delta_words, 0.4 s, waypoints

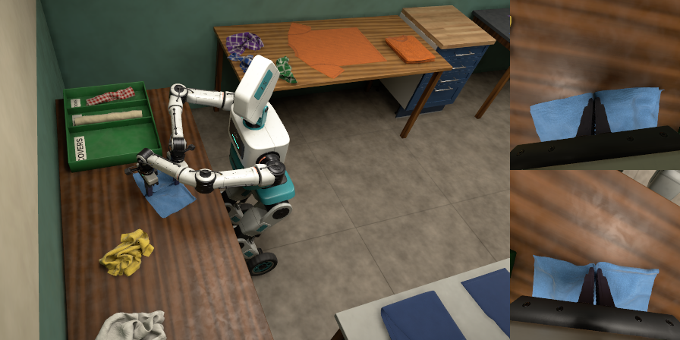R -200 1592 1293, -6 100 -4, 59 0 -81, 5. L -318 1592 1210, -1 100 0, -60 0 80, 3. Base. Camera 1606, 9 74 66, 99 -12 0

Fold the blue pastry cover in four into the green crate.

R down 4 away 1 tipaway 0 close 5 L down 3 tipaway 0 open 1 B500500500
